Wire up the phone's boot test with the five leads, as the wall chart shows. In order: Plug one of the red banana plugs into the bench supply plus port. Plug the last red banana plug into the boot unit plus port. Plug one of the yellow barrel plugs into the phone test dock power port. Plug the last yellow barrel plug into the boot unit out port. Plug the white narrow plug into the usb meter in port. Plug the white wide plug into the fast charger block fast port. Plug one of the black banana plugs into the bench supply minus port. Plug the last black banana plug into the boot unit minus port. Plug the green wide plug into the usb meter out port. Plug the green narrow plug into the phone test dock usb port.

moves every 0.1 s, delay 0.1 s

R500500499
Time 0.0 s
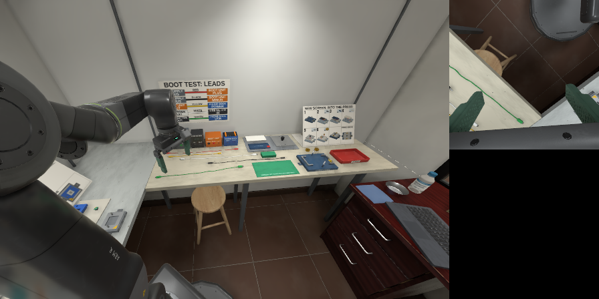C537 R454598361500600500447500415110e450513272

B500496500
B501486500
B502471500
B503458501
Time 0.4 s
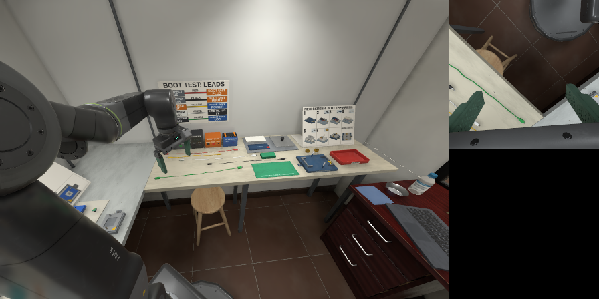C536 R455598361500600500447500415110e451513273

R501501503 B504449501
B504443501
B504440501
B504441501
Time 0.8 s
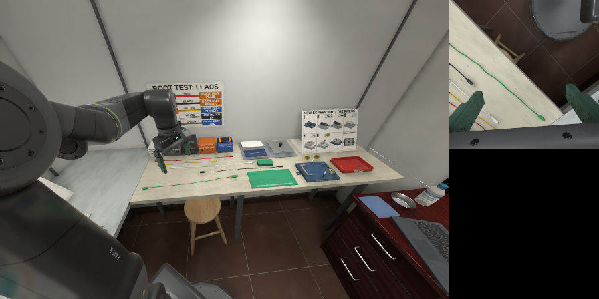C537 R454598361500600500447500415110e450513272

B504446501
B503455501
B503466500
B502479500
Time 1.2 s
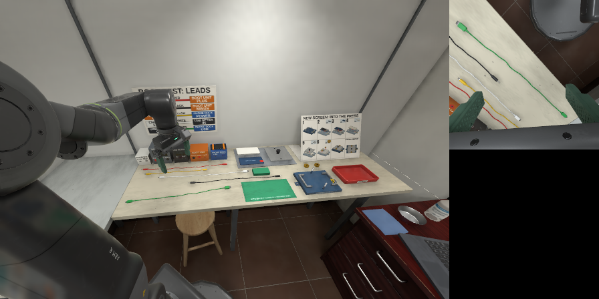C537 R454598360500600500447500415110e449513271

hold
hold
R495503505502504502460 B500500500
R491507514503508505460
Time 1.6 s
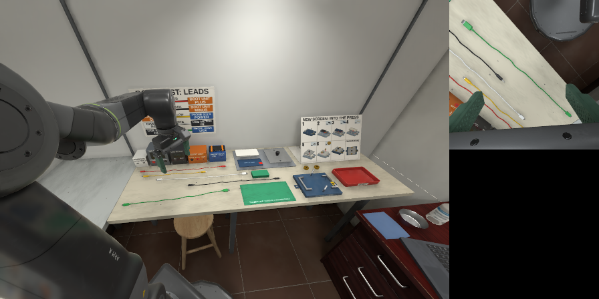C536 R453598362499600501445500416110e450513273

R490509518505512507460
R489509515507514508500
R489509514507514508460
R489509514508514507460
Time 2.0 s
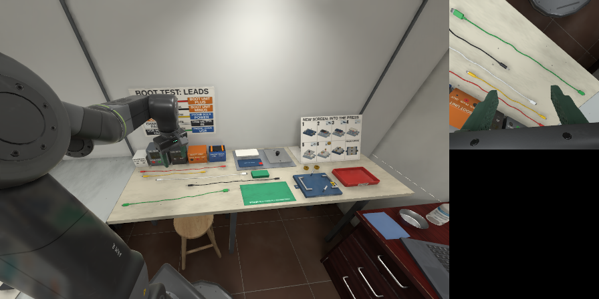C537 R449603369489599510430500429051e450513276

R489510514508514507477
R490510513509514507500
R491510514509514506500
R490511513509514506500
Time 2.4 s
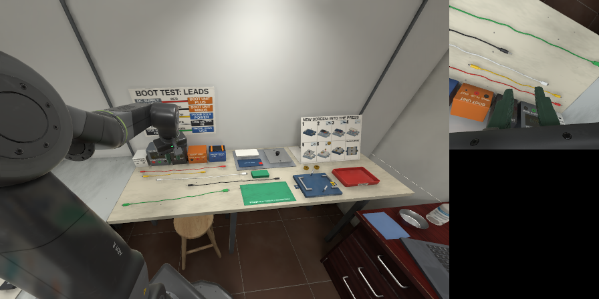C537 R445608375483595526416500445028e449513276

R490511512510514505500
R491512512510515505500
R491512512510515504500
R491513512510514503500
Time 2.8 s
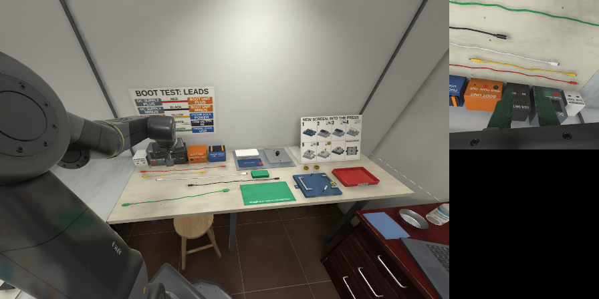C537 R441613381484589543406500465028e448513277

R492513512511514503500
R492513511511514502500
R491513511509512502500
R491512510507510501500
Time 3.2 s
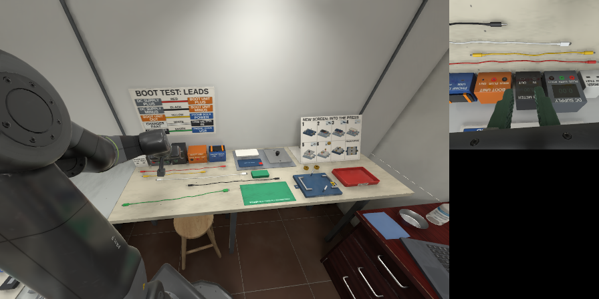C537 R437619387491581558401500485028e446514281

R494507506505505501500
R497502501502501501500
hold
hold
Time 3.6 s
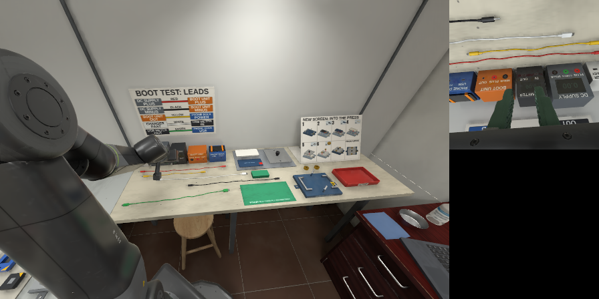C537 R436621389493579561401500489028e444515283

R500500499
hold
R496502501500498500500
R490505504499493499500
R482509509498487499500
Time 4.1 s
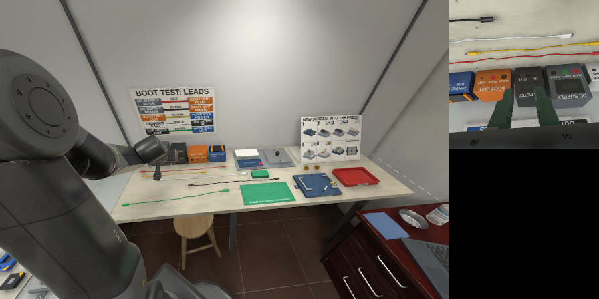C537 R434622390491579560401500485028e444515285

R475513512497483499500
R471514514496481499500
R470514513496480499500
R471514513497480499500
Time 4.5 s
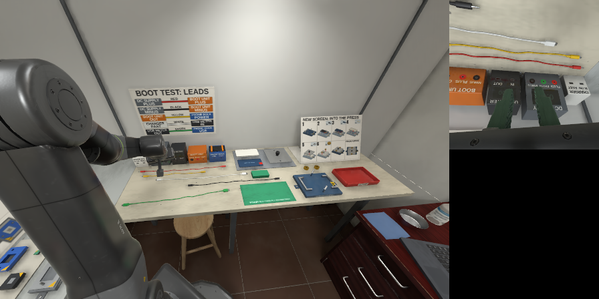C537 R422628395477582552409500459028e440519295

R471514513497481499500
R471514513497481498500
R471513513498480498500
R472513513498480498500
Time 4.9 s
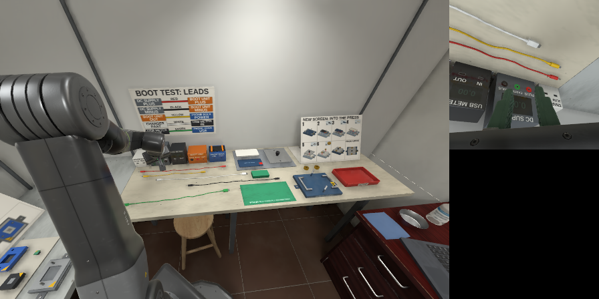C537 R409635402466585540425500434028e436524307

R472514513498481498500
R471514512498481497500
R472514512498481497500
R473514512498481497500
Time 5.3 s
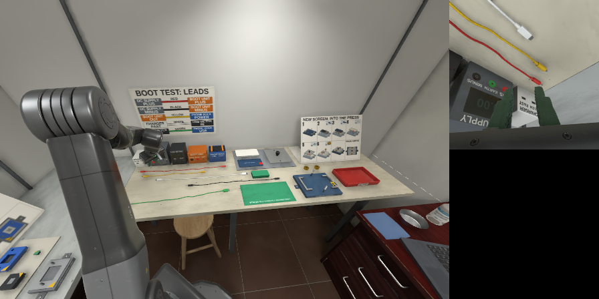C537 R397641408460588526447501415028e431532319

R473515512498481497500
R473516512499481497500
R474517511499481497500
R478516509499482498500
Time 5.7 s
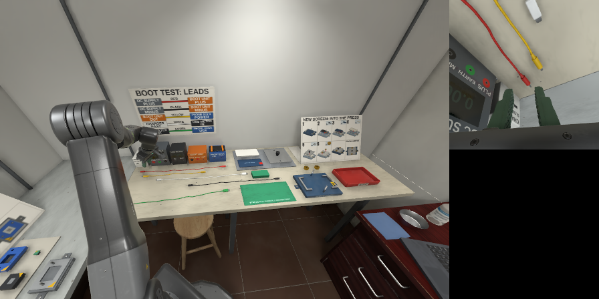C537 R385649413459591511474500404028e424544330

R483513507500485498500
R490508504500490499500
hold
hold
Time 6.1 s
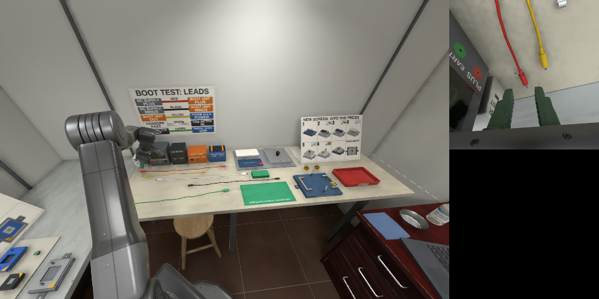C537 R380653416460591504489499401028e420550335

R501499499501500500500
hold
hold
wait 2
R501498497
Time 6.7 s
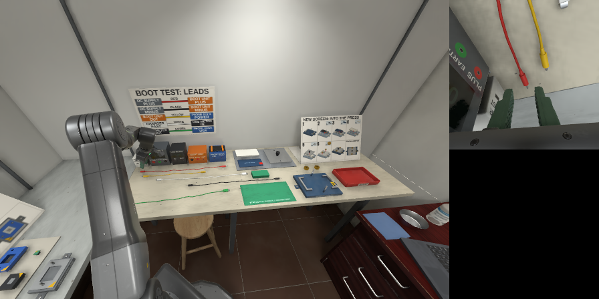C537 R380653416460591504490500401028e420550335

hold
R500498498
hold
hold
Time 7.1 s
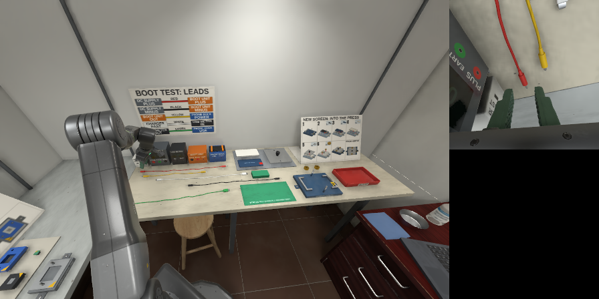C537 R380653415460591504489500401028e420550335

R497506498500498500509
R494514497500496500500
R492517496500494500500
R492517496500492500500
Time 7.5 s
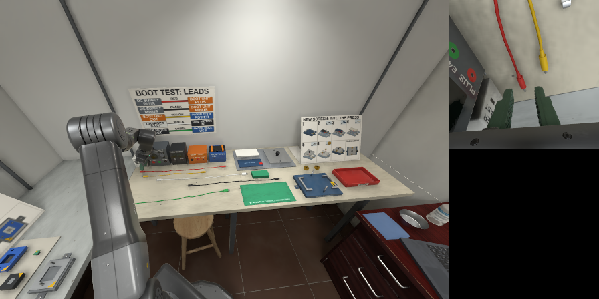C537 R378658415460591502495500400028e419553337

R493516496500492500500
R494516497500492500500
R495512497500493500500
R497508498500495500500
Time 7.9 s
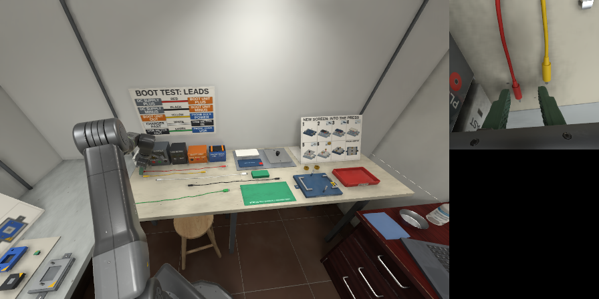C537 R375665414460592497507500400037e416558340

R499503499501497500500
hold
hold
R500499498500500500463
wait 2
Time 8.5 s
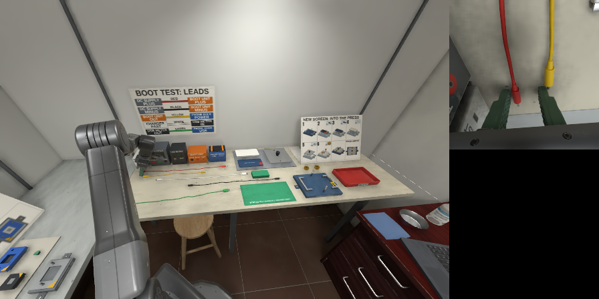C537 R375666414460592496510500400037e416559341

hold
hold
hold
hold
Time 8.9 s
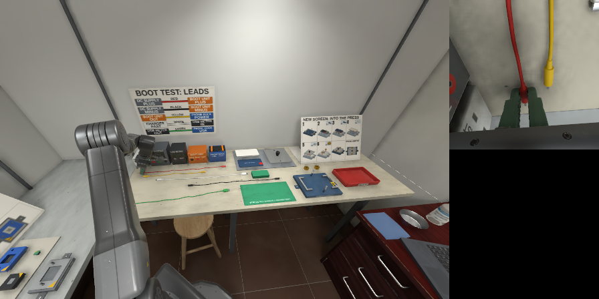C537 R375666414460592496510500400010e416559341

hold
R501494499500505500500
R501490500500510500500
R501487500500514500500
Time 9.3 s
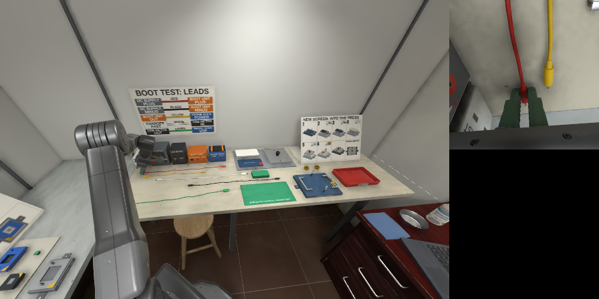C537 R375665414460592498504500400010e416557339

R501488500500517500500
R502488500500519500500
R503488500501519500500
R503489499501518500500
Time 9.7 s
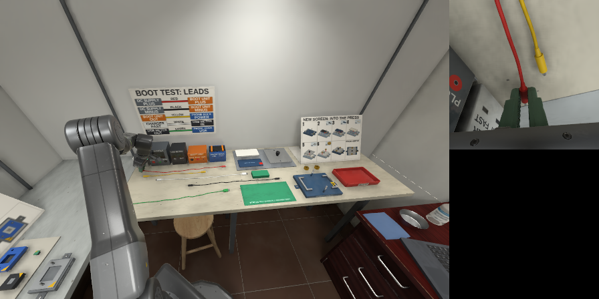C537 R376660414461592509479500402010e417551334

R504489499500518500500
R505489499500518500500
R506489499500518500500
R507491499500518500500
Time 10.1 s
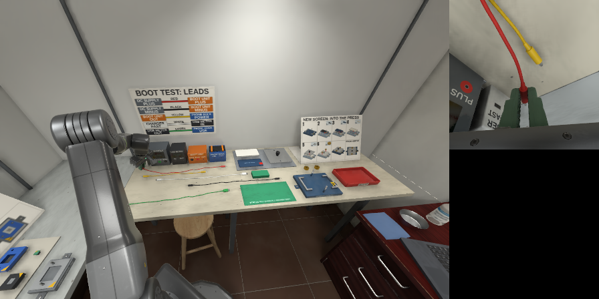C537 R377656414464591519453500412010e417546330

R508492499501518500500
R510494498501518500500
R511494498500518500500
R511497499500518500500
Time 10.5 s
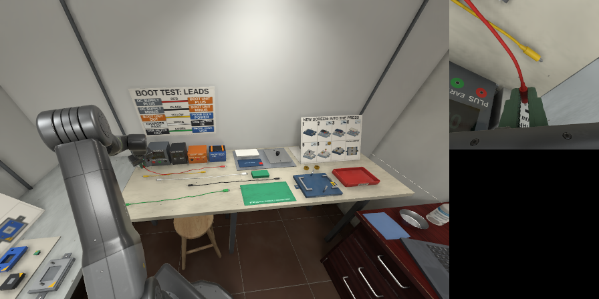C537 R381653414471591529431500428010e417542326

R511500500500518500500
R511502500500518500500
R510503502501518500500
R509505503501518500500
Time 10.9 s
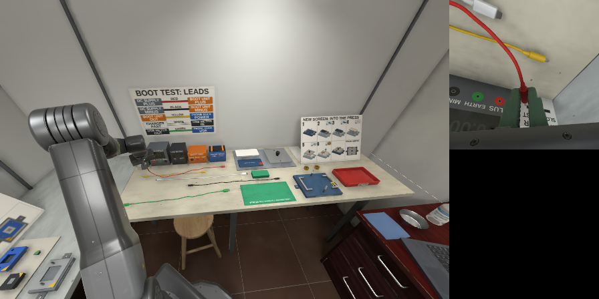C537 R386654415479591535414500450010e417541325

R508507504500519500500
R506507506500519500500
R504506506500518500500
R503506506500515500500
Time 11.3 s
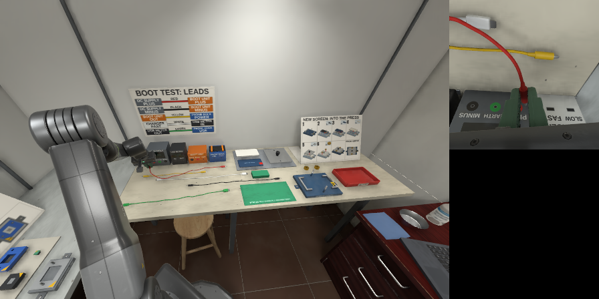C537 R389657418490591539403500475010e414544327

R502505507501512500500
R501503504501507500500
hold
hold
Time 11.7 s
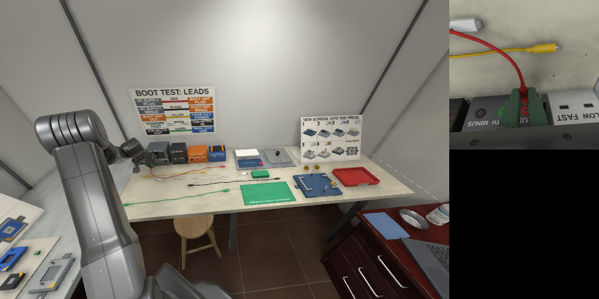C537 R389659420496591541401500490010e413547328

R500498503
R499498507
R499499508
R499499508
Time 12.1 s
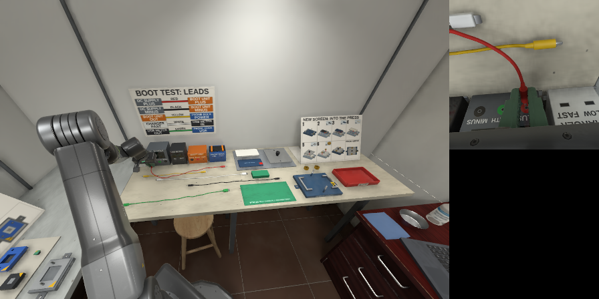C537 R389659422496591541401500490010e412548329

R499499508
R499498508500500500500
R499498510
R499498510
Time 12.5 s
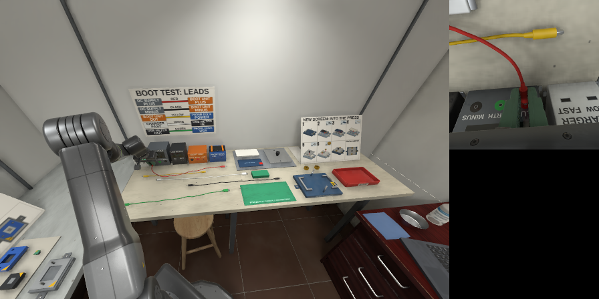C537 R389659426496592540401500490010e412550332

hold
hold
hold
R500498501
R500498498
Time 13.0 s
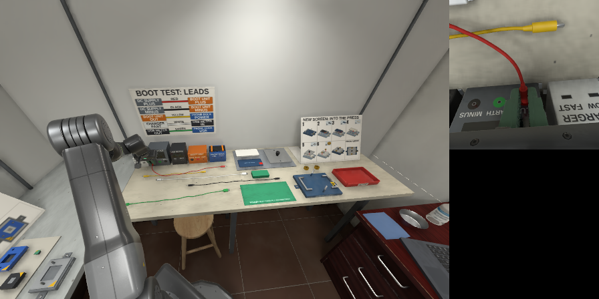C537 R389659427496592539401500490010e412551332

hold
R501498498
R501498498
hold
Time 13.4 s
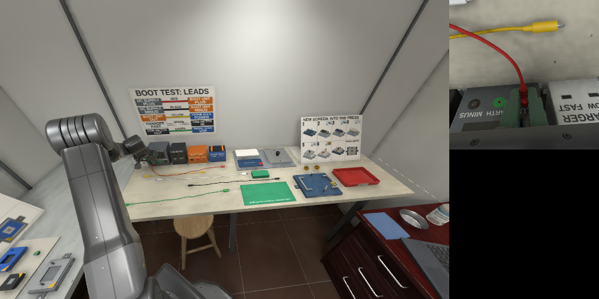C537 R389659426496591541401500490010e412550331

hold
R501498498500501500513
hold
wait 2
R502496497500502500500
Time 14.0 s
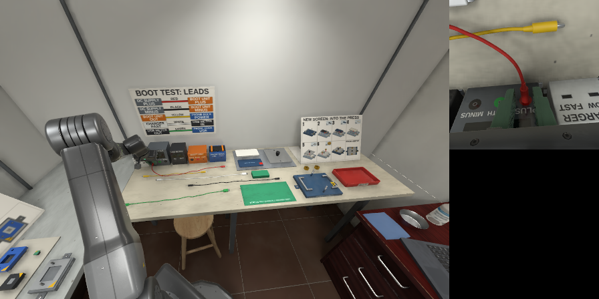C537 R389659426496591540400500491023e412550331

R506489495500507500500
R515483494500512500500
R526483494500515500500
R538486495500517500504
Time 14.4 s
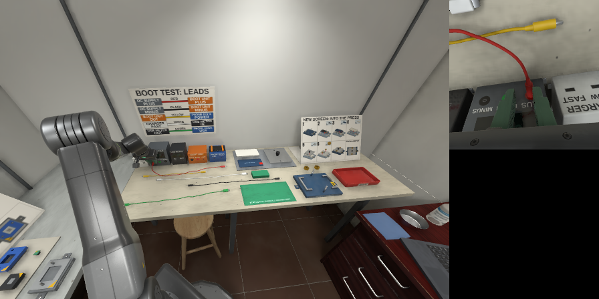C537 R393654425501591540400500503023e415546329

R548488497500517500500
R554491498500517500500
R555493499500517499500
R555495500500518499500
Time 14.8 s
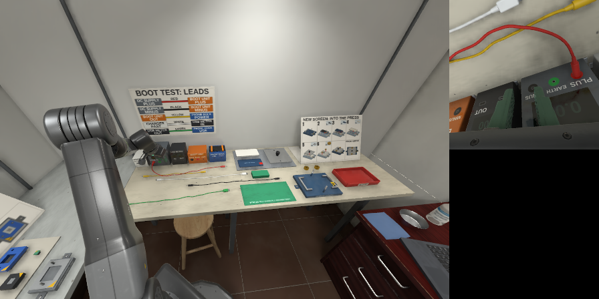C537 R414650424511591539404500529027e423542328

R555497500500518500500
R555498500500517500500
R555499500500517499500
R555500501500517499500
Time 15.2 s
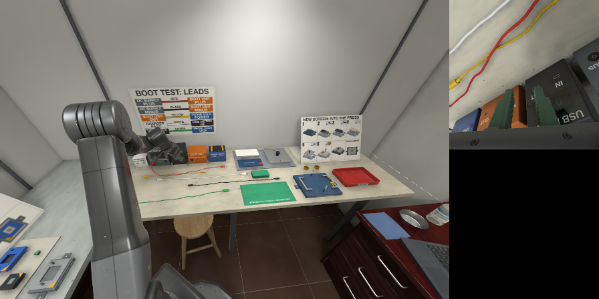C537 R438649424521592534415500553027e433541331

R555500501501517500500
R555500501501518500500
R554501501500518499500
R554502501500517499500
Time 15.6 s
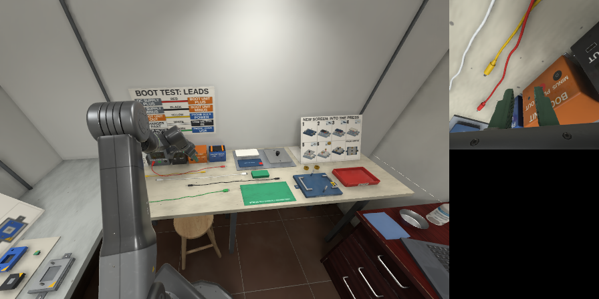C537 R462649425530591528432500573027e442543335

R553503501500517500500
R549503500500517500500
R541503499500517500500
R532503499500516499500
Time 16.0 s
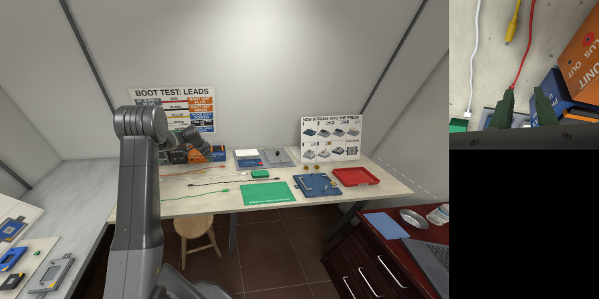C537 R484651426536592519453500588027e451548340

R524503499500514499500
R514502499500509500500
R506500499
hold
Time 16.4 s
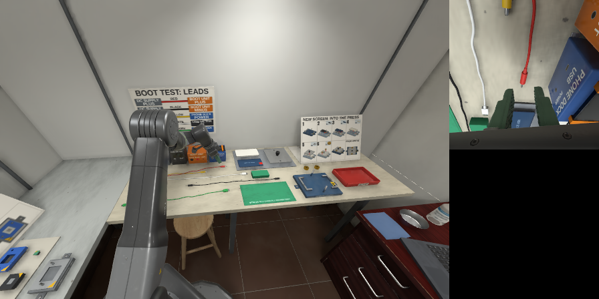C537 R493652426538592512469500595027e454551342

hold
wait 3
R499500499
hold
hold
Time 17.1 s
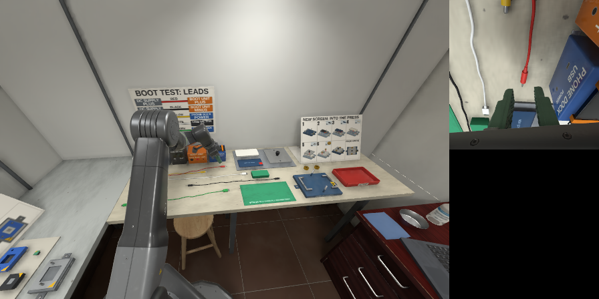C537 R493653426538592512469500595027e454551342

hold
R503506498500503500507
R506514498500506500500
R507518498501507499500
